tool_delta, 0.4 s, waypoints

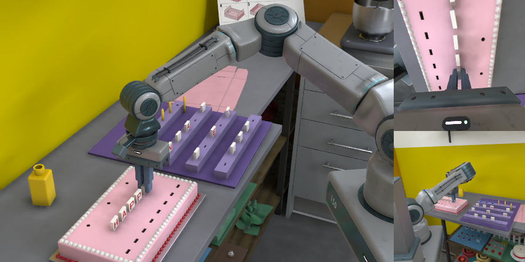R -120 739 1013, 0 100 0, -92 0 39, 7. Base. Camera 804, 0 50 86, 100 0 0

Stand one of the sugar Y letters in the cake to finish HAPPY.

R500500502501500500523 B500500500
